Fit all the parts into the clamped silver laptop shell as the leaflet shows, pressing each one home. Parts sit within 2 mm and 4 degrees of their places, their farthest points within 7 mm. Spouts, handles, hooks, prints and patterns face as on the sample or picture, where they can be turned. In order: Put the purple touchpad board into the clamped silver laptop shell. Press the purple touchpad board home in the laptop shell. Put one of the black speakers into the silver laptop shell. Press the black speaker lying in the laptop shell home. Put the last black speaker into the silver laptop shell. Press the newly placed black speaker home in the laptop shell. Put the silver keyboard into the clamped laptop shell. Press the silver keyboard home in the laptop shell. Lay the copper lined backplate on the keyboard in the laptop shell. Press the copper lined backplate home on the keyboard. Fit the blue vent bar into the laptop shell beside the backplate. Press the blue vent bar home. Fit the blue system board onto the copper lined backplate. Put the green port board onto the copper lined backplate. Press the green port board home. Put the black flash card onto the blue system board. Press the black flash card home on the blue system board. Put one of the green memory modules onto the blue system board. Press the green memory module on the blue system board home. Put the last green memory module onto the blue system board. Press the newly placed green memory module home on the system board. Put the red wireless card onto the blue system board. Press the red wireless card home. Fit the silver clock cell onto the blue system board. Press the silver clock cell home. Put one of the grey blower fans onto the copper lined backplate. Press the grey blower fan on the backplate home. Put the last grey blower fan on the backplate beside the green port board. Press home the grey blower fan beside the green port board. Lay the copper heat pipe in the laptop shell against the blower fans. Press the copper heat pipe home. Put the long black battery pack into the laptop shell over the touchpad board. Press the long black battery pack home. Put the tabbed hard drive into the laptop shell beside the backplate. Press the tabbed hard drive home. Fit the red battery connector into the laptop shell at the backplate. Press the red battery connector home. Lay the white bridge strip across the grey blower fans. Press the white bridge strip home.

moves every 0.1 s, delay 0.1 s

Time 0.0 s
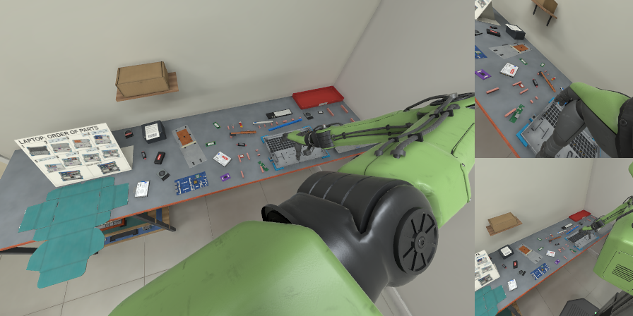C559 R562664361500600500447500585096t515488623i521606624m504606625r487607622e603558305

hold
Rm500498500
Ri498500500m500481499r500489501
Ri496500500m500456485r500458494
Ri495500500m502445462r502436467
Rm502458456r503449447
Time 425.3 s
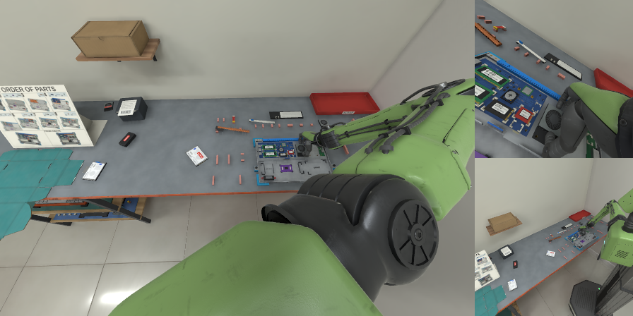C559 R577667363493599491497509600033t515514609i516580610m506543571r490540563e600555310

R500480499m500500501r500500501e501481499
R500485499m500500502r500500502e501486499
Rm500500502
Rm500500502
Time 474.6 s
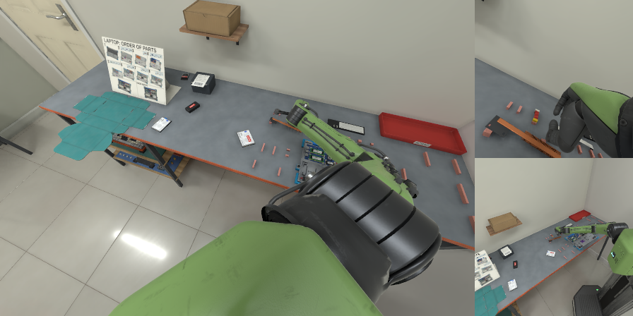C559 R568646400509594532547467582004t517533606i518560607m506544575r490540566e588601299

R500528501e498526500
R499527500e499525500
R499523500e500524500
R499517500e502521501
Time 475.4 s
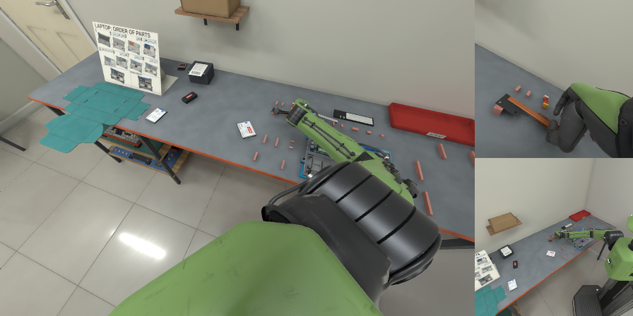C559 R568646400510594533547467582004t517533606i518560607m506544575r490540566e588600299

hold
R498501501
R497501502501499501500
hold
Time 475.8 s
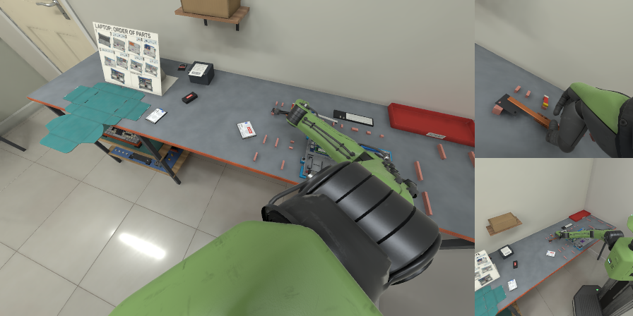C559 R568646400509594532547467582004t517533606i518560607m506544575r490540566e588600299

hold
hold
R500502500
R499507500e500508500
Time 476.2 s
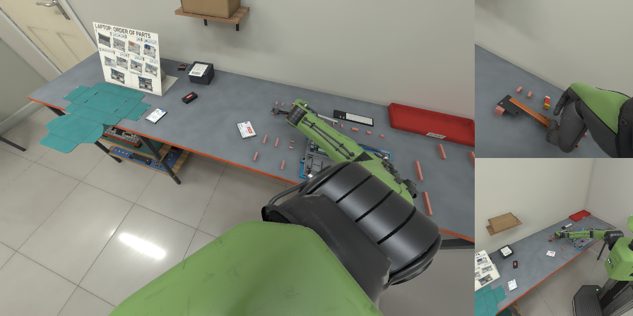C559 R568646401508594533547467582004t517533606i518560607m506544575r490540566e588600299

R499512500e500514501
R499513500e500514501
R500507501
hold
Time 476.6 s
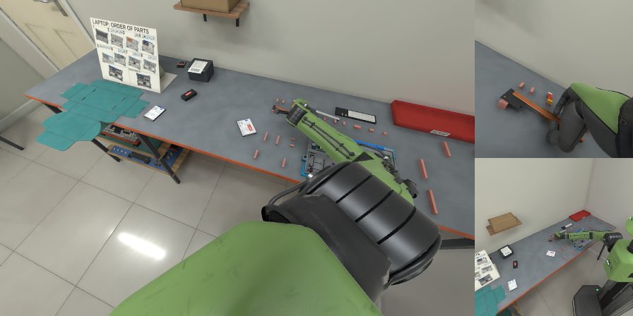C559 R567646401508594533547467582004t517533606i518560607m506544575r490540566e588600299

hold
hold
hold
hold
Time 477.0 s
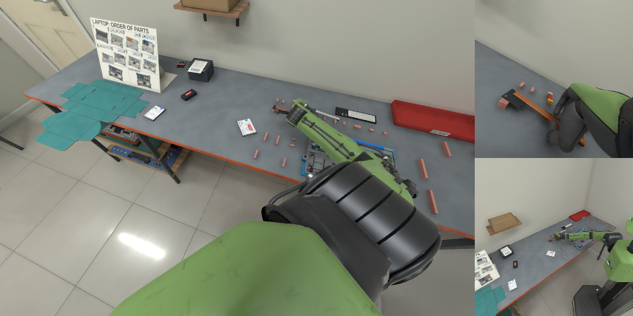C559 R568646401508594533547467582003t517534606i518560607m506544575r490540566e588600299

Rt500504500i500496500
Rt500505500
Ri500496500
Ri501495500
Rt500499499i500498499
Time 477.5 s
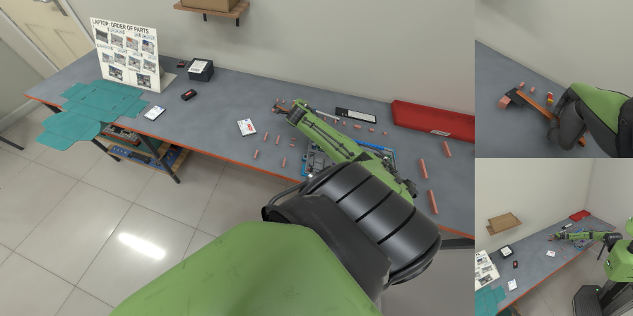C559 R568646401508594533547467582000t517537607i518558608m506543574r490540566e588600299

R500500500t501502497i501496497m500500497r500500497
Rt501506496i501494496
Rm500500497r500500497
Rt500508497i501493497m500500497r500500497
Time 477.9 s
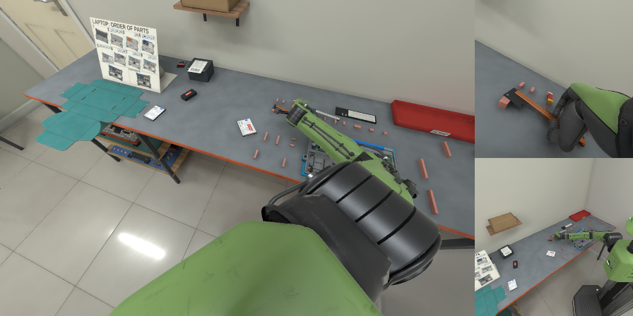C559 R568646401508594533547467582000t518536606i519556607m506544572r490540564e588600299

Rm500500497r500500497
Rt501508496m500500497r500500497
Rm500500497r500500497
hold
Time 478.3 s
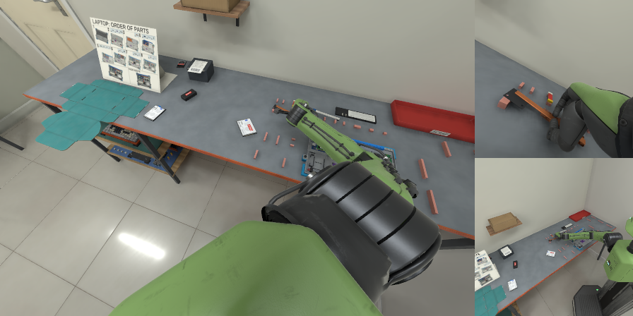C559 R568646401508594533547467582000t518536606i518556608m507544567r490540559e588600299

Rm500500497r500501497
R500495500e500495500
R500487500m500500497e500487500
R500478500m500501498r500501499e500479500
R500473499e501475500
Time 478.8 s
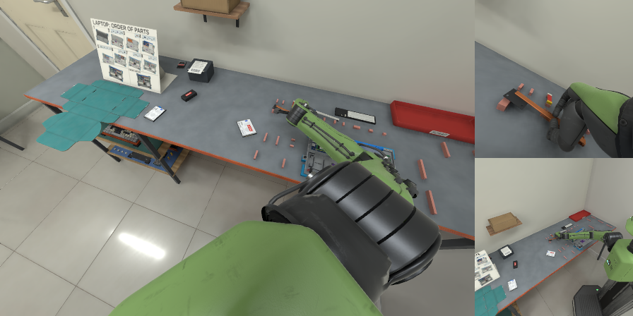C559 R568646401508594533547467582000t518536606i518556608m507544565r490541557e588600299

R500470500e502473501
R500473500e501475500
R500477500e500477500
R500482500e498479499
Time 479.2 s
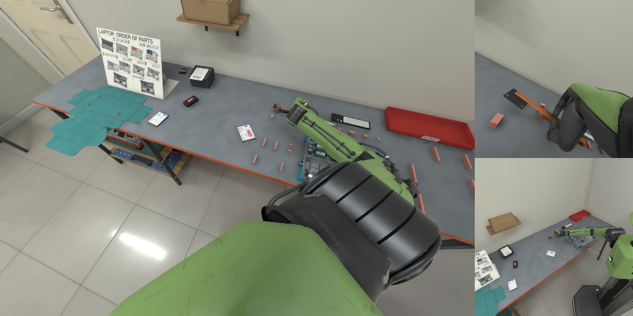C559 R568644401509594534547466581000t518536606i518556608m507545563r490542556e588599299

R500489500e498487499
hold
hold
hold
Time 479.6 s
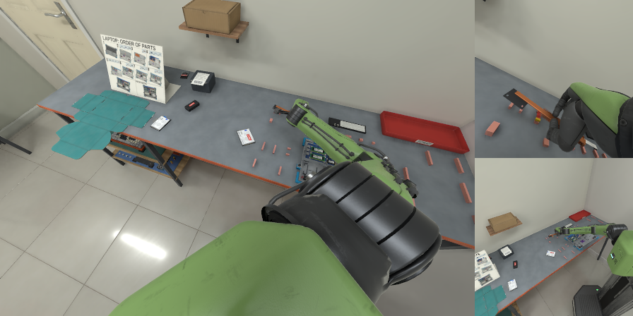C559 R568646401508594533547467582000t518536606i518556608m507545563r490542556e588600299

hold
hold
B496500493
B489500479
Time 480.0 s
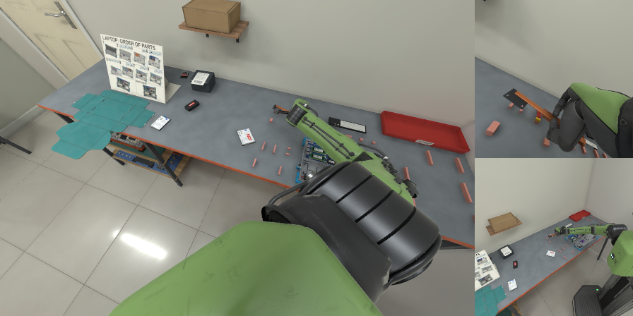C559 R568646401509594533547467582000t518536606i518556608m507545563r490542556e588600299

R502500498 B479501461
R504499496500500500500 B471501451
B466501447
B466501449
